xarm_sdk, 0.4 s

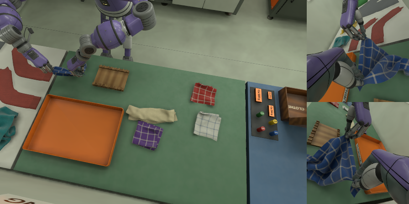R 554 -180 141, 0 0 -100, 51 86 0, 0, tips 15 38 126, 21 53 126, 4 53 126, -13 47 122. L 545 -5 144, 0 0 -100, -48 88 1, 0, tips 15 -38 125, 22 -50 125, 4 -50 126, -12 -47 122. Base. Camera 991 465 971, -38 -5 -93, -17 99 2
right.set_servo_cartesian([553.9, -180.0, 141.3, -179.8, -0.2, 149.3])
right.set_gripper_position(0)
right.move_thumb(15.3, 38.2, 125.7)
right.move_index(20.8, 52.8, 126.3)
right.move_middle(4.3, 52.5, 126.4)
right.move_ring(-13.0, 46.8, 121.9)
left.set_servo_cartesian([544.5, -4.9, 144.4, 179.7, -0.1, -151.5])
left.set_gripper_position(0)
left.move_thumb(14.8, -37.9, 125.5)
left.move_index(21.7, -49.9, 125.5)
left.move_middle(4.3, -49.5, 126.1)
left.move_ring(-12.3, -47.0, 121.9)
base.move(0.0, 0.0, 0.0)

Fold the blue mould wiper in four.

right.set_servo_cartesian([536.1, -180.3, 194.4, -179.9, 0.0, 150.9])
right.move_thumb(16.3, 52.4, 121.4)
right.move_index(20.5, 45.4, 124.2)
right.move_middle(4.1, 48.7, 124.4)
right.move_ring(-13.0, 47.2, 121.9)
left.set_servo_cartesian([534.1, -0.1, 195.2, 179.9, 0.1, -152.9])
left.set_gripper_position(1)
left.move_thumb(16.0, -51.4, 121.3)
left.move_index(20.3, -42.5, 123.0)
left.move_middle(4.6, -45.7, 124.3)
base.move(0.1, 0.2, 0.0)
